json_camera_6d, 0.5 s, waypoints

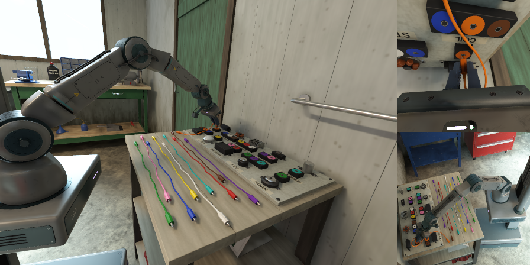R 98 -55 1002, 41 64 66, -67 -28 69, 12. Base. Camera 318, 7 -95 -31
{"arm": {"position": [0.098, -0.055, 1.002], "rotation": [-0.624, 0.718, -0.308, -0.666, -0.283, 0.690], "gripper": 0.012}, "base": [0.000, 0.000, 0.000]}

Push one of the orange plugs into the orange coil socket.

{"arm": {"position": [0.098, -0.037, 1.008], "rotation": [-0.623, 0.720, -0.306, -0.666, -0.284, 0.689], "gripper": 0.000}, "base": [0.000, 0.000, 0.000]}
